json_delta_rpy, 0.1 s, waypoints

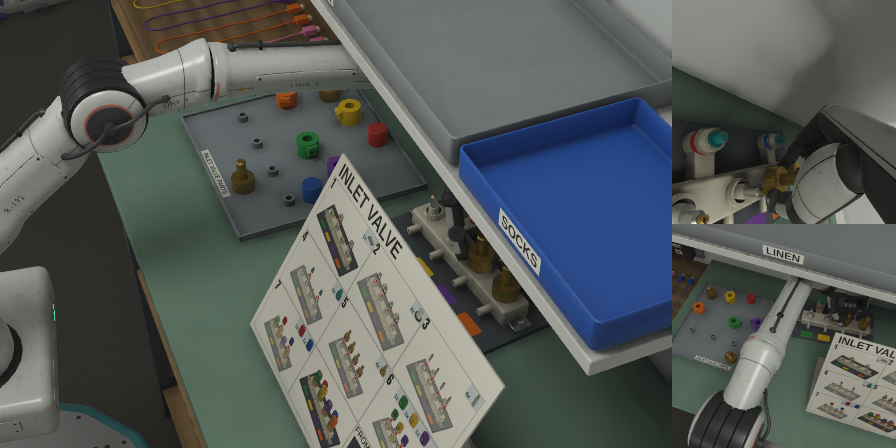R 823 -99 67, -20 -41 -89, 88 -48 3, 16, tips 21 40 176, 21 90 178, 9 64 88, -14 61 80, -31 59 72. Base. Camera 407 -1131 1130, 14 72 -68, 98 -22 -3

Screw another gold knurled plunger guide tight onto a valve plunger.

{"arm": {"position": {"x": 0.1, "y": -0.3, "z": -0.3}, "rotation": {"roll": 1.4, "pitch": -0.7, "yaw": -10.5}, "grip": 0.00, "thumb": {"thumb_x": 1.9, "thumb_y": 16.4, "thumb_z": -4.1}, "index": {"index_x": 2.5, "index_y": -17.5, "index_z": -5.1}, "middle": {"middle_x": 0.0, "middle_y": 0.1, "middle_z": 0.0}, "ring": {"ring_x": 0.3, "ring_y": -0.3, "ring_z": 0.1}, "little": {"little_x": 0.6, "little_y": -0.1, "little_z": -0.1}}, "base": {"forward": 0.1, "left": -0.5, "turn_left": 0.0}}
